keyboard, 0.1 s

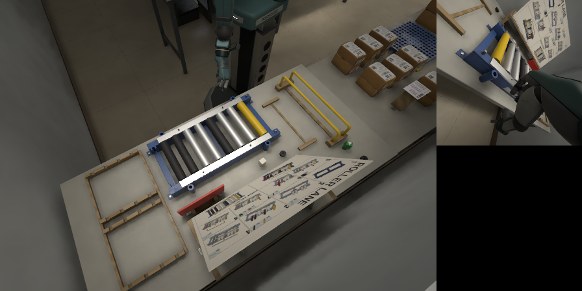R -17 804 716, -31 95 -6, 20 0 -98, 24, tips 16 20 106, 16 74 108, 6 44 74. Base. Camera 902, -3 90 44, 100 3 0

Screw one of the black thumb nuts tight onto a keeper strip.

> x1 B -6 0 2.8
